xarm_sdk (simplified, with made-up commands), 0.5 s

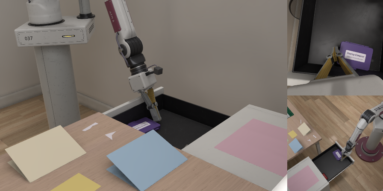R 460 484 25, 27 30 -91, 89 -45 12, 0. Camera 1560 468 605, -91 -2 -41, 0 100 -5
arm.set_servo_cartesian([459.9, 484.1, 24.5, 172.7, -22.9, 66.0])
arm.set_gripper_position(0)

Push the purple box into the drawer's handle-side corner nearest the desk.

arm.set_servo_cartesian([489.9, 445.0, 24.5, 173.7, -19.8, 61.4])
arm.set_gripper_position(1)
